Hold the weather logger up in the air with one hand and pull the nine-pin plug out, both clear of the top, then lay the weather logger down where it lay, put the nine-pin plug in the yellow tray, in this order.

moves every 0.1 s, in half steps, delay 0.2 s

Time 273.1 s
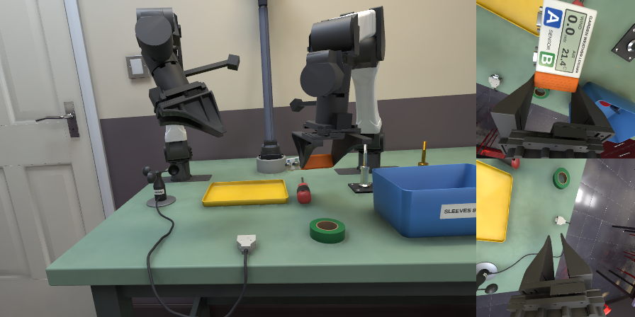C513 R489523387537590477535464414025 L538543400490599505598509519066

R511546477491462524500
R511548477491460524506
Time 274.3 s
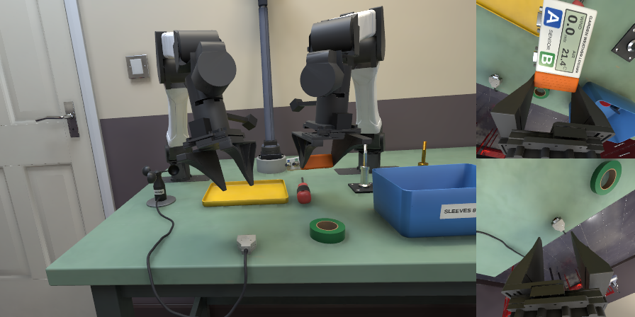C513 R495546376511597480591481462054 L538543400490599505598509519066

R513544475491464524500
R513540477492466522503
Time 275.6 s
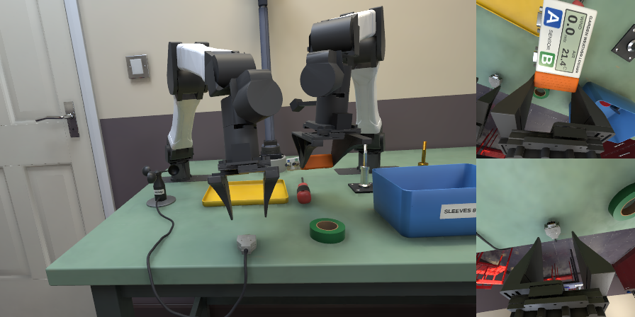C513 R498557370499597475600500494057 L538543400490599505598509519066

R490540484498502502500
R486546485
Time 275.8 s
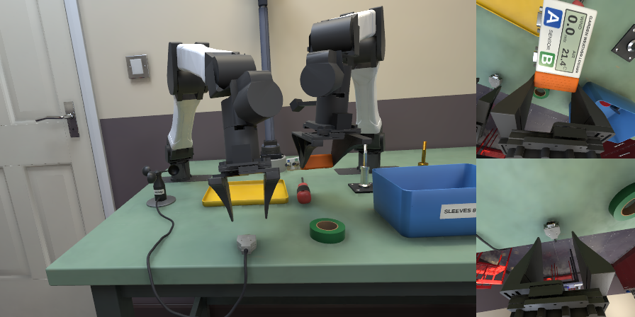C513 R498558369499596474600499494057 L538543400490599505598509519066

R489546486
R492538490
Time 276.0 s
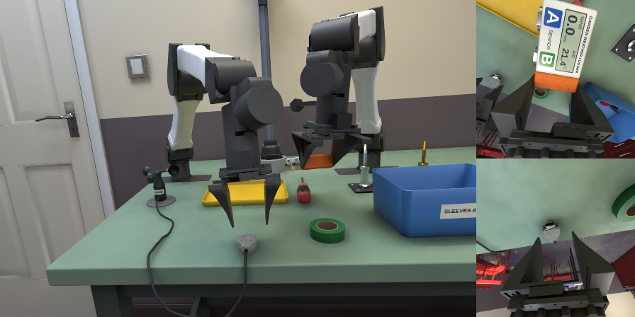C513 R497561368499596473600499494057 L538543400490599505598509519066

R494530491
hold
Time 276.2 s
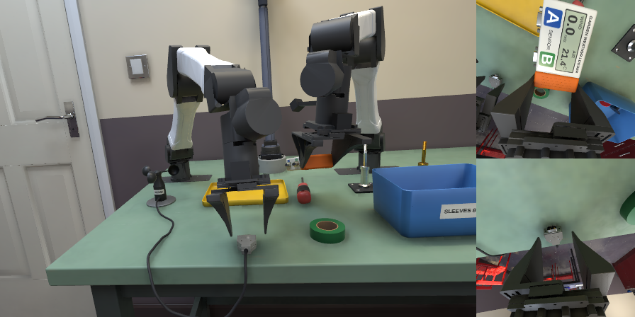C513 R497565367499596473600500493057 L538543400490599505598509519066

hold
hold
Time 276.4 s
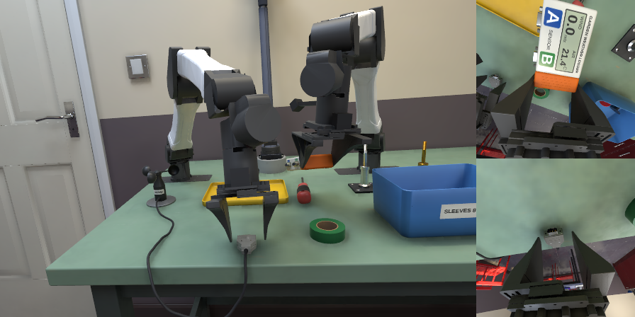C513 R496566366499596473600500493057 L538543400490599505598509519066

R496510499500500502460
R496510499500500502460
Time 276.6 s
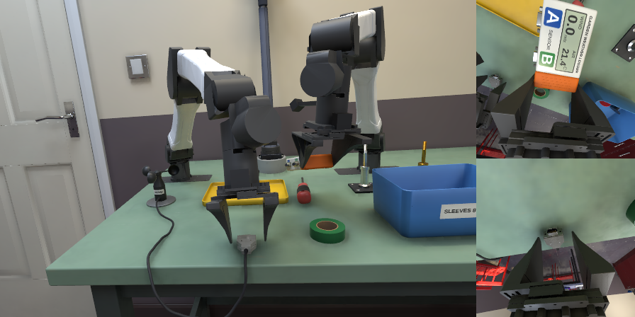C513 R497567366499596473600500493057 L538543400490599505598509519066

R496508499500500502460
hold
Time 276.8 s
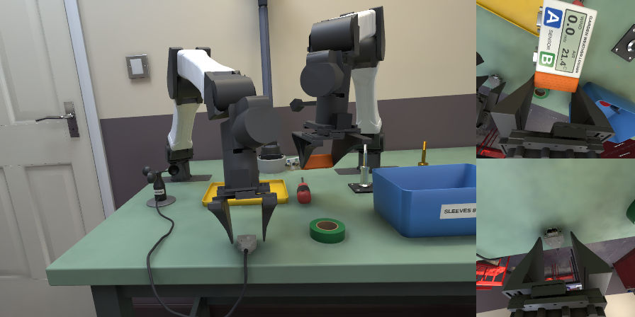C513 R497567366499596473600500493041 L538543400490599505598509519066

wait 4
R495500503502502502500 L497498505502498502500
R493488508502504502500 L495498503504492501500
R489466515502508502500 L490498502507486503500
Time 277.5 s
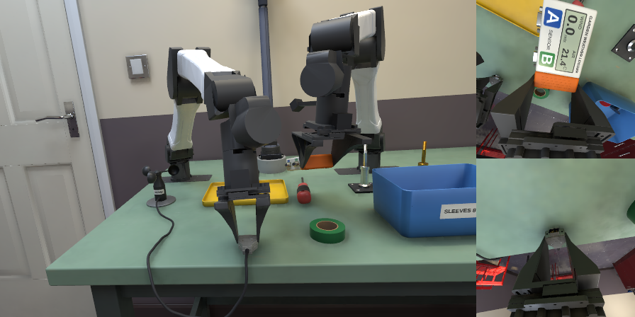C513 R496567366498596473600500493032 L538543400490599505598509519066

R484442520500512500500 L484498499507480505500
R482422530498518500500 L479496496508474507500
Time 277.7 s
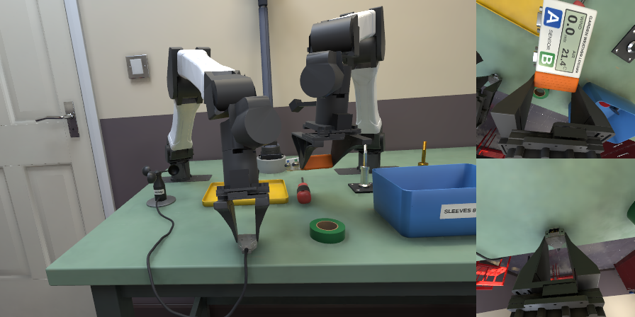C513 R496566366498597474600500492032 L538543400490599506597509521066

R478416542498524498500 L478494492508470509500
R468424560498532500500 L476492491510466508500
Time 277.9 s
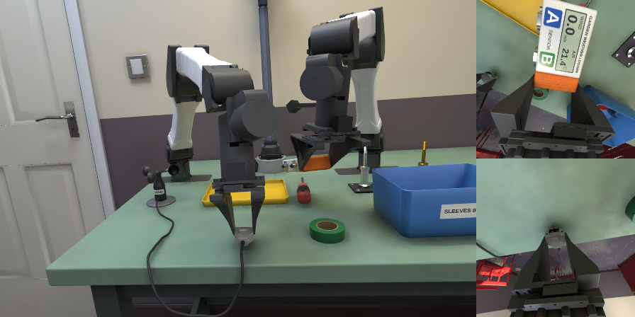C513 R495562368496597475599501489032 L537544400489599507596509527066

R462436578500538500500 L475490489510466508500
R454446590500544500500 L473490489510466508500
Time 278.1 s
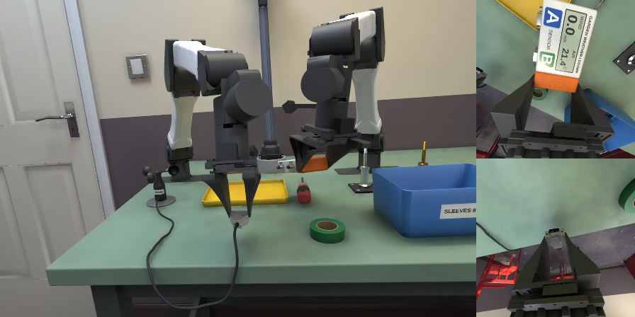C513 R493555372495596474598500482032 L535544399487599508593509535066

R453450596502548500500 L472492492510466508500
R450450599502550500500 L470494492510466510500
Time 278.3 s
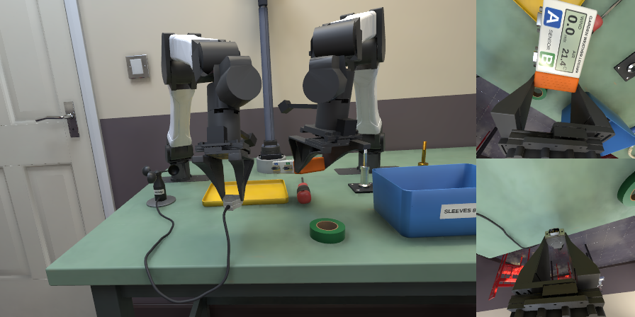C513 R490550378492596474596500471032 L533544398485598509589509545066

R448452599502550500500 L469494488510466510500
R449452597502548502500 L462498486510464510500
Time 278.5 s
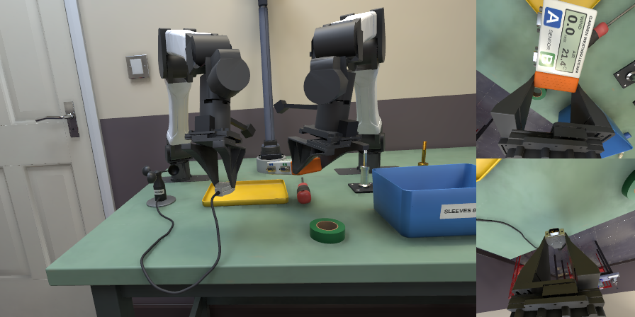C513 R486546386489596476591499458032 L531544397483598510584509554066

R451452595502548502500 L455506481510462510500
R455456587502544502500 L445512473510458510500
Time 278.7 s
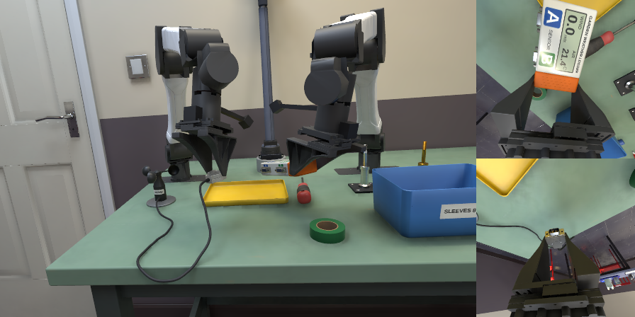C513 R481542394486597478583499445032 L529544396480598510578509562066

R462464578500540500500 L437514466511458512500
R470474558500530500500 L431514466511458512500
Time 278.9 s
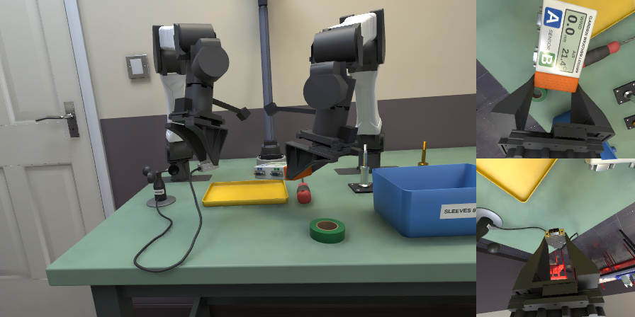C513 R477538401483597480575500434032 L526546394478597510570509571066

R480482539500520500500 L427514465511458512500
R486490521 L427514467511456512500
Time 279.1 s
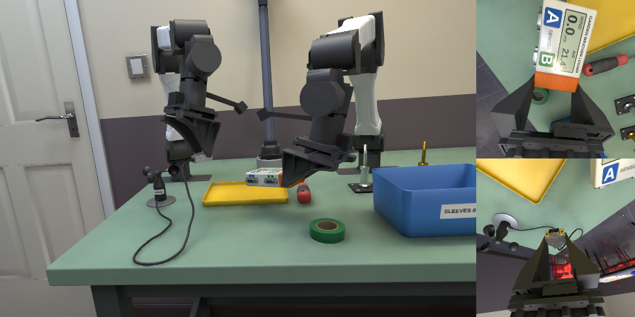C513 R474535407481597482567499426032 L522548391475596510561507579066

L427514467511456514500
L430512468511460514500
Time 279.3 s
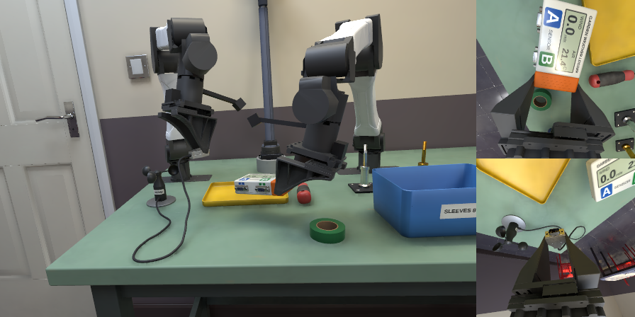C513 R473534410481597483564499423032 L516551388472596509550506586066

L434508469509464512500
L444504475506472511500
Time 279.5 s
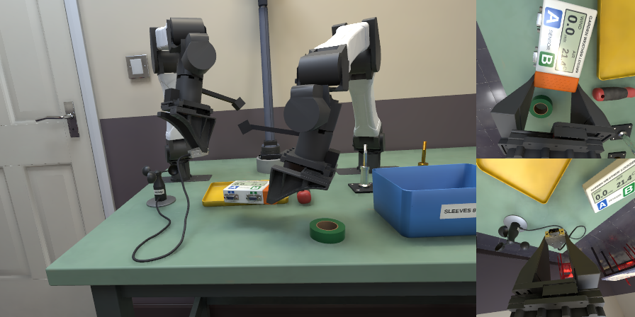C513 R473534410481597483563499423032 L511553385469595509538504592066

L457498483504480511500
L469490490
